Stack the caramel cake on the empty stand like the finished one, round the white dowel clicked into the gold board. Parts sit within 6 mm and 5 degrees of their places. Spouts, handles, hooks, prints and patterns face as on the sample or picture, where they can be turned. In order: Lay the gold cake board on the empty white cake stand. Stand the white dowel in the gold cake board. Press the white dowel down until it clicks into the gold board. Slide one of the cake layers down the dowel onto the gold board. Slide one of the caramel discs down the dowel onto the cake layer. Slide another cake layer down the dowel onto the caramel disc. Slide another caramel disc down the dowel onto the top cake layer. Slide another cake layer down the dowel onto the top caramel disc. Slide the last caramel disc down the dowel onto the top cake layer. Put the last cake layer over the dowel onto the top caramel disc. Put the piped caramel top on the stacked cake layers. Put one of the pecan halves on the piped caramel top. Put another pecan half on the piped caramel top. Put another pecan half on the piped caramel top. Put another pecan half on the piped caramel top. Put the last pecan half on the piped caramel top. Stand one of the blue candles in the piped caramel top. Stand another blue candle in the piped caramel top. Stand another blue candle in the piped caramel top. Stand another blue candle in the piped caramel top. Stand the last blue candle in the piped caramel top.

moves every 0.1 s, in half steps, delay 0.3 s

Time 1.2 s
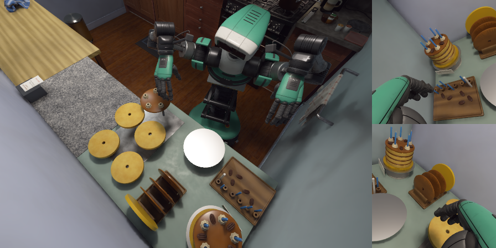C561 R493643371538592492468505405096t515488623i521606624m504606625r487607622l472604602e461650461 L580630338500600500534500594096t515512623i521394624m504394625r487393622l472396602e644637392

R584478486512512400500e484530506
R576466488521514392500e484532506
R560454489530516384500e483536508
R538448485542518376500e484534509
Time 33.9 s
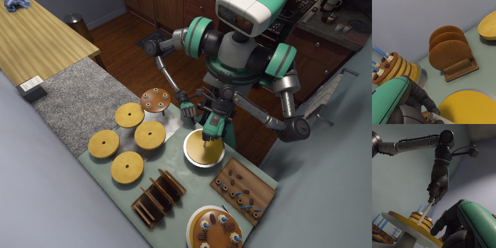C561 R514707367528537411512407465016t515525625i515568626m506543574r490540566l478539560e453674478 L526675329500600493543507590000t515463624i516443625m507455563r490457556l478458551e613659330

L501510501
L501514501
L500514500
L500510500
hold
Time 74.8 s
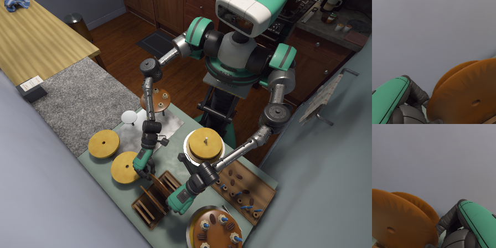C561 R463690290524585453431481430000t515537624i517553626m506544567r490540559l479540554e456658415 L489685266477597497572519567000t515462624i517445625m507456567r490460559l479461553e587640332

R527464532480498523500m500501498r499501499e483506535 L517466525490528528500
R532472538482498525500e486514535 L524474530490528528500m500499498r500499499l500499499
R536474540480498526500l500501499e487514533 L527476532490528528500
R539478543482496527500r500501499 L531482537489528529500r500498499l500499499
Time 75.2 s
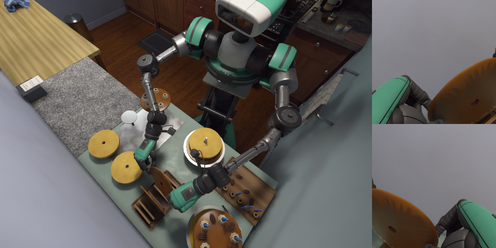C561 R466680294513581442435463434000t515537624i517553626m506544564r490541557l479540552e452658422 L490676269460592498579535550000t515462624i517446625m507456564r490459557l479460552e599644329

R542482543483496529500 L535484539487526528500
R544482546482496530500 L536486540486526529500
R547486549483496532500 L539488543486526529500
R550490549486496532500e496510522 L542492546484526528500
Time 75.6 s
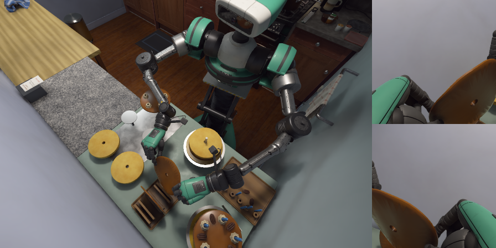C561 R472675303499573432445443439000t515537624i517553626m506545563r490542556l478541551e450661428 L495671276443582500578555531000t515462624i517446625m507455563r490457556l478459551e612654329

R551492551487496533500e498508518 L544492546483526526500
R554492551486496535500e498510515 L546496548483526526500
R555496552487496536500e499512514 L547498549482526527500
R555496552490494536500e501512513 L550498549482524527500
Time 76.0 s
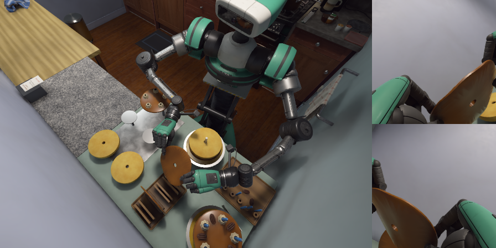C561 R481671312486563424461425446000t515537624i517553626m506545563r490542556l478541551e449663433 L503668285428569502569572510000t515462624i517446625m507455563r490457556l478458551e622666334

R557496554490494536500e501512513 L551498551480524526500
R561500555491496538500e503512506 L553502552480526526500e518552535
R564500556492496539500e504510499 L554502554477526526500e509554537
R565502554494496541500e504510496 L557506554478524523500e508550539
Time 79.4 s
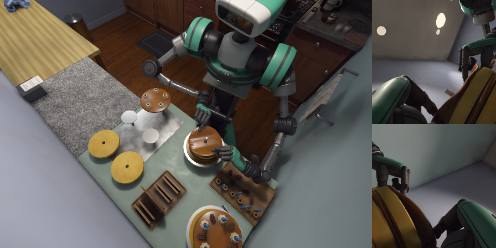C561 R517685344458527413533416458000t516536624i516554626m506545563r490543556l478541551e454676435 L534684315408532520518584449000t516464624i516446625m507455563r490457556l478458551e631694356

Rt501496500i500504500 Lt501503500i500496500
R499496501t501496500 L500496500i500497500
R499496501t501496500i500502500 L503496497t501502499
R494496508 L505496490
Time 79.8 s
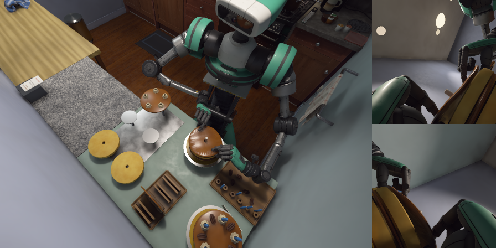C561 R517685344458527413533416458003t516533624i516557626m506545563r490543556l478541551e454675435 L534683315408533520518584449003t516467625i516442625m507455563r490457556l478458551e631694356

R491496517 L509496483
R487498525 L514498477t499500500
R484500528 L516498472
R488500522t499501500i499502500m500500502r500499502l500499501 L512498478
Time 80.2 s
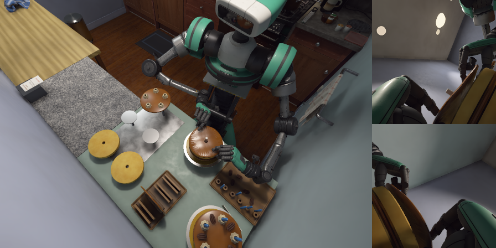C561 R516684346458527413533416458007t517530624i516559626m506545563r490543556l478541551e453675436 L535683314408533520519584449006t518469624i516441625m507455563r490457556l478458551e631693355

R492500515t498503500m500500504r500500504l501498505 L508498485t499498500i499499500m500500501r500501501l500500501
Rt498504500m500499504r500499504l500499504 Lm500501505r500502504l500501504
Rm500499507r500497504l500499503 Li499499500m500501504l501503504
R500498500m500500504r500498504l500499504 Lt499500500i500499500m500501507r500502506l500501504
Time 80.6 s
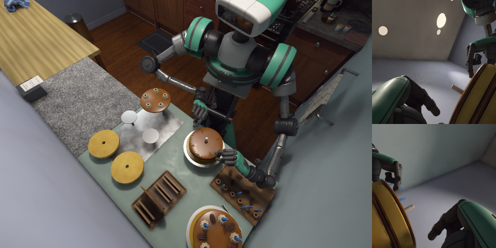C561 R513684351458527413533416458007t516530624i516560626m506545565r490542558l478540552e451673441 L538683309408532520518584449005t517468624i516441625m507455563r490457556l478458551e630692353

Rm500501504r500499505 Lr500500504l500500502
Rm500500502l501500504 Lr500500504l501500502
Rm500500502l501500502 Lm499500502r500500502l501500502
R497496506m500500502r500500501 L503496494m499500502r500500502
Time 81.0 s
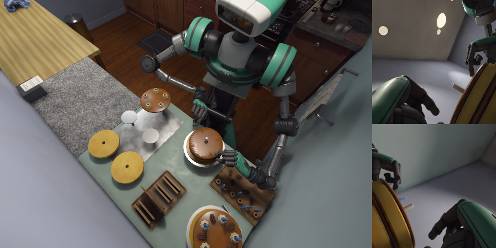C561 R513684351458527413533416458004t515533624i516561626m506544571r490540564l478539558e450673442 L538683309408533520518584449004t516467624i516439625m507457570r490459562l478460556e630692353

R492490512m500500502 L506488486501498499500m500500502r500500502l500500502
R487488512502502496500t500495500i500505499e489484512 L500476479505494493500t499507500i499493500m500500502
R481490503503504492500t500489500i500511499 L487468477511488485500t499512500i499488500m500500502r500501501
R478494493506504489500t500484500i499516500 L471466480517484480500t500517500i499483500l500500501
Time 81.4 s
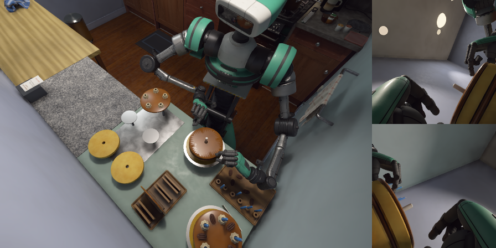C561 R513683352458527413533416458004t515533624i516561626m506544573r490540566l479539559e450673443 L539682307408533520519584450004t515467624i516439625m506457572r490459565l479460558e630691352

R472500484508506488500t500482500i499518500 L461468484521480476500t501518500i500482500
R467502479509506486500t500482500i500518500 L454470485521478473500t500518500i500482500
R460502474511506485500t500482500i500517500 L450474486521478473500t500517500i500483500e511474479
R455500474511504485500t500486500i500513500 L445478487521478476500t500512500e505470476
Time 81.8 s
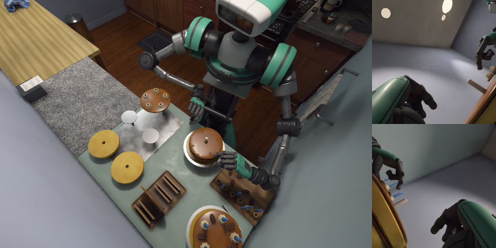C561 R508682351458533416526415453028t515518624i515577625m506544574r490540566l479539559e448670445 L534676303411543515535586462030t515484624i515422625m506457574r490460566l478461559e631688350

R449500473511504485500t500492500 L441482489523478474500
R443498473512504484500 L440486490523478474500
R439500471515504484500 L437490490523478474500
R433500471515504484500e486464521 L434496490524476476500
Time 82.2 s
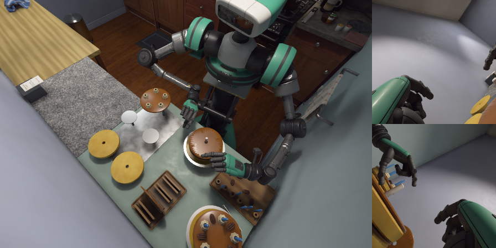C561 R499683346459544420515417446055t515499624i515595625m506544574r490540566l479539559e446666447 L523672300419558510555581482055t515501624i515405625m506457574r490460566l478461559e632682345

R429500470518504484500e488462519 L432498491522476477500
R425502468518504484500e489464518 L431502492524476479500
R421502466519504483500 L428504492524476479500
R417500468521504484500 L427510494525476477500
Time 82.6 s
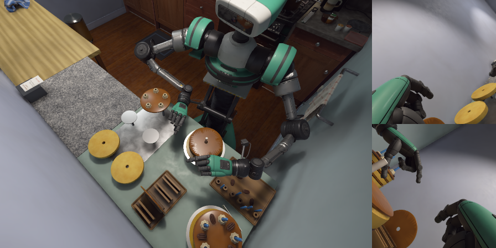C561 R485684339463557427504423437056t515498624i515595625m506544574r490540566l479539559e444659451 L510671298429569509570571505056t515502624i515405625m506457574r490460566l478461559e627675339

R414500467521504484500 L425514495525474480500
R411504467521504484500 L425518495526472481500
R410506466522504483500 L425522498525472483500
R410506466525504483500e497466481 L426524499525472483500
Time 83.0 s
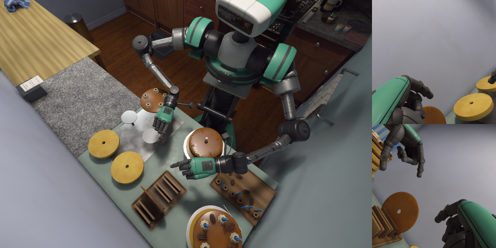C561 R468685333468571438493433426056t515498624i515595625m506544574r490540566l479539559e442653454 L495673296438578512577557530056t515502624i515405625m506457574r490460566l478461559e618666333

R410508466525504483500 L425528501525472486500
R411510467523504484500 L428530501523470487500e425478503
R412514469523504484500 L430534504522468488500
R417514470525506486500 L435536505523466490500
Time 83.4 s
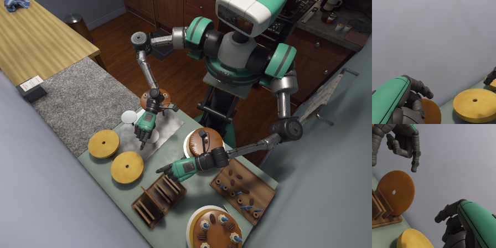C561 R450687326476584452484447417056t515498624i515595625m506544574r490540566l479539559e442647451 L480678296444582516574540553056t515502624i515405625m506457574r490460566l478461559e604661331

R421516472526506484500 L437540508522466491500
R426518472525508486500 L443538508520464493500
R431520474522508486500 L448538512519464494500
R437524478522508486500 L455540513517464495500
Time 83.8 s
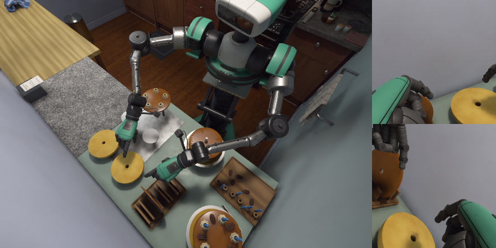C561 R432690320484594468476465409056t515498624i515595625m506544574r490540566l479539559e443642441 L467686296446583517562525575056t515502624i515405625m506457574r490460566l478461559e588659334

R444524483522510488500 L460540515516462497500
R453526483520510490500 L465538515514462495500
R460530485519512488500 L472536517514462495500e447494534
R469528490516512491500 L479532516513466496500e455486527
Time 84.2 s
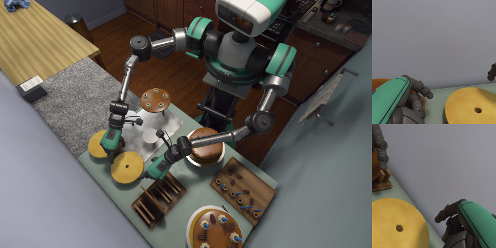C561 R419695316493599485467483407056t515498624i515595625m506544574r490540566l479539559e447641428 L457694298445582514541512590056t515502624i515405625m506457574r490460566l478461559e575660340

R479522492512510495500 L487522512509472498500e465484521
R489514497507506496500 L494512508504482499500e480490513
L498504504e491494505
L499500501500498500500
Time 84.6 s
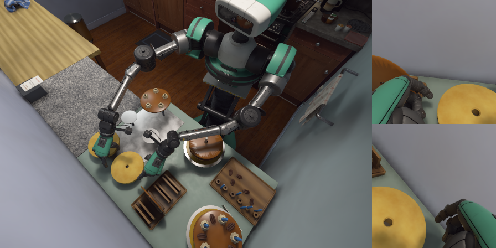C561 R413701314499600497460496409056t515498624i515595625m506544574r490540566l479539560e454644415 L452701301444583508518503598056t515502624i515405625m506457574r490460566l478461559e566658346

L500500500
hold
hold
hold
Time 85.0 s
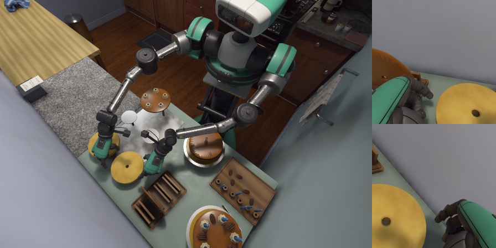C561 R412702314500600498459498409056t515498624i515595625m506544574r490540566l479539559e455645414 L452701301444583507515502599056t515502624i515405625m506457574r490460566l478461559e564657347

R500498500
L503498500
hold
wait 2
R500516500 L499516501e496498504
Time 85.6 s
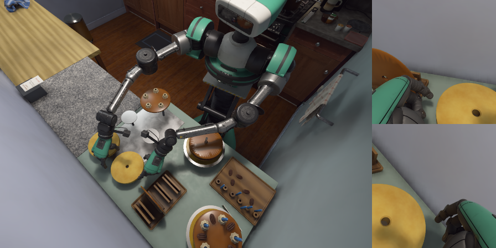C561 R412702313500600498459498409056t515498624i515595625m506544574r490540566l479539559e455645414 L452701301444583507515502599056t515502624i515405625m506457574r490460566l478461559e565658347

R500534500 L499532501e493502507
R504542499 L496538501e487506512
R509534498 L491534502
R513520496 L486520505
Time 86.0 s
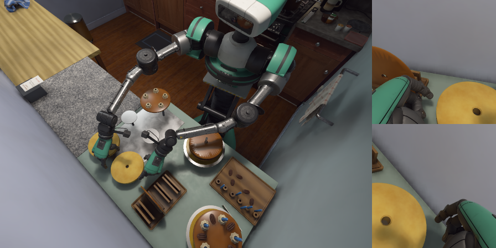C561 R412705313500600498459498409056t515498624i515595625m506544574r490540566l479539559e455646413 L452704301444583507515502599056t515502624i515405625m506457574r490460566l478461559e564657347

R517508495 L483508508500498500500
R519500494 L483500508
R514498495 L486498505
R513498496 L488498505i501501500
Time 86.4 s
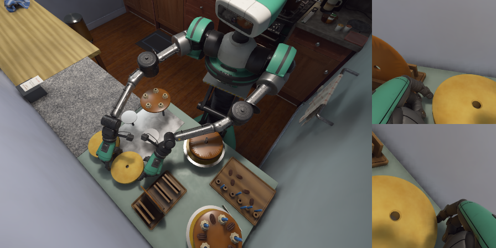C561 R415710313500600498459498409056t515498624i515595625m506544574r490540566l479539559e456648413 L449710302444583507515502599056t515502624i515404625m506457574r490460566l478461559e560659352

R510498496i503498501
Rt502500500i503497501 Li503502501
Rt503500500i504496501 Lt504498501
Ri504496501 Lt505498501
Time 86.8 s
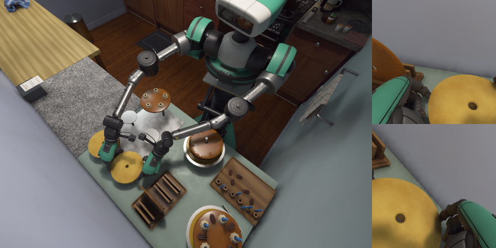C561 R416710312499600498458498409057t513499624i513597625m506544574r490540566l479539559e455648413 L448710302445583506514502599057t512503624i513404625m506457574r490460566l478461559e557658355

R510494496t504499500i505496501 L494492505i503503501
R510484496500500500500 L496482504501504501500t505498501
R514464495500504500500i505495501e494472505 L497462500501508501500t506498501i504503501
R521446497500508500500 L500444494499512501500t506497501
R535428500499516499500t504500501i504496502 L508426490499520501500t505498501i503503501
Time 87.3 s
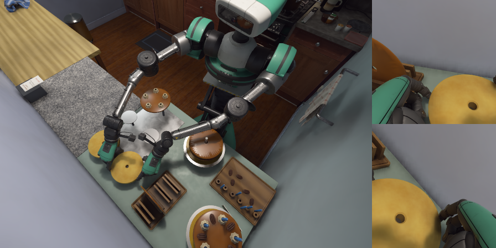C561 R415709312499600498457498410057t514499624i514596625m506544574r490540566l479539559e455647413 L448709302445583507514501599057t513502624i514404625m506457574r490460566l478461559e557658354

R547420504499524499500 L516418488500528503500t503499500i501502500m500500499e539466454
R561418507500528500500t504500500i504495502 L529416487501534501500t502499500r500500499l501500499
R575422511501530499500t503500500i502496501 L539420489501536501500m500500498
R588430517501532499500t501500500i500498500m500499499r500500499 L551426494501538501500
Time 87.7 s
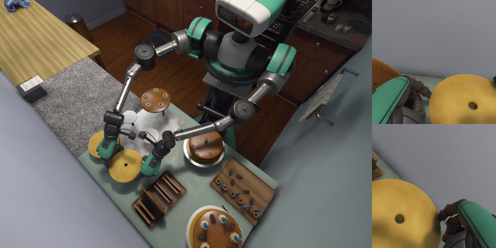C561 R420696313499600497446497416057t514498625i515596625m506544574r490540566l479539559e452638417 L450696299446583513526502597057t513502625i514404625m506457574r490460566l478461559e563653347

R598436519500534500500i500499500l500501499e505448506 L560432497500540503500i502501501
R608446524500534500500 L568442503500540503500
R615452526501534499500t502501500m500500499r500500499 L573450506501538501500t504500501
R619462527501534499500 L577460511501538501500
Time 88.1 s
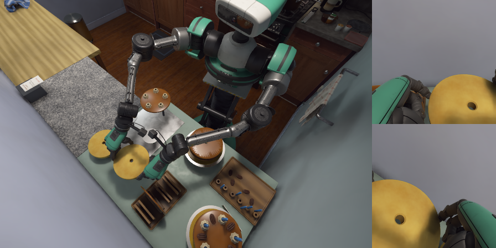C561 R435682317498600497428497431057t513498624i513596625m506543573r490540565l479539559e452628421 L461682297451583526549501587056t512502624i513404625m506457572r490460565l479461558e577649337

R619468527501532499500e527466473 L580466514501538501500
R619474527501530499500e531468469 L581474518500536500500
R619478530501530499500e537470464 L581478521500534500500e566506486
R620482529501530499500 L581484524501534501500r500499499e563506489
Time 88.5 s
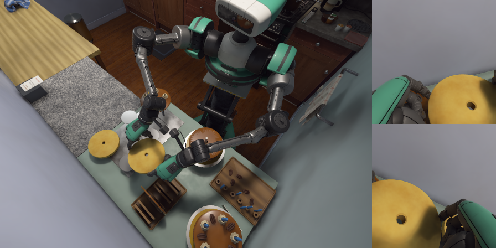C561 R457674323498600497413497451056t512499624i513597625m506543573r490540565l479540558e455620418 L478674298459583538569501572057t512502625i513403625m506457572r490460565l479461558e591650331

R620484529501530499500 L582484525501534501500
R619492530501528499500 L581492527501534501500
R615492528500526500500e556478455 L578492529500534500500
R606496528501524499500e563468459 L572496529501530499500
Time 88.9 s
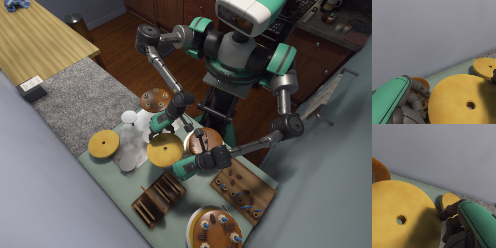C561 R481671329498600498404497472056t512499624i513597625m506543573r490540565l479540558e463616411 L495671302468583545583502556057t512502625i513403625m506457572r490459564l479461558e605652329

R596496526501524499500e563472462 L564496529503528500500
R587498521501522499500e562474468 L558498528503526500500
R580498520500520500500e558480472 L554498527500524500500
R574500519500518500500e547500471 L550500528500524500500
